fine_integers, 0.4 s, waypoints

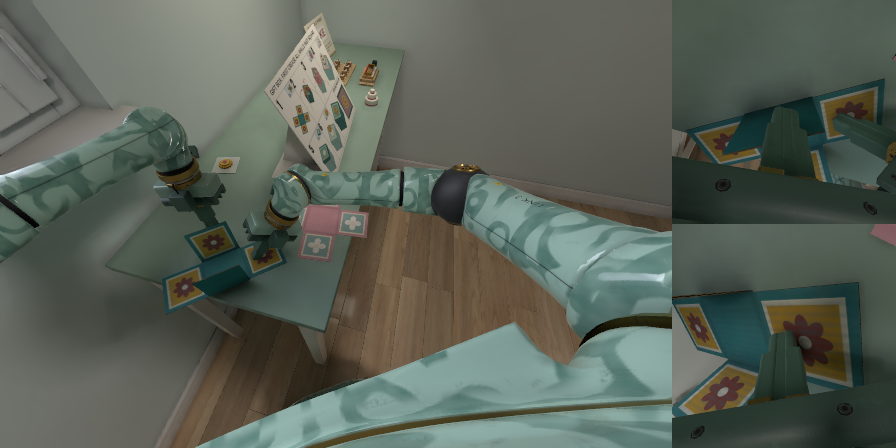R 476 63 815, -7 58 -81, 11 -80 -59, 0. L 544 138 881, -17 -2 -99, -34 -94 8, 0. Base. Head -18 54. Camera 143 -23 1340, 55 -18 -81, -31 -95 0
47577,6330,81527,-25090,-1721,414,0,54406,13826,88051,30301,-5501,-2491,0,0,0,0,-3188,9500

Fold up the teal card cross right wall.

47561,6256,80931,-25252,-1858,468,5,48243,14903,85376,30812,-5604,-261,0,14,42,-4,-3188,9500
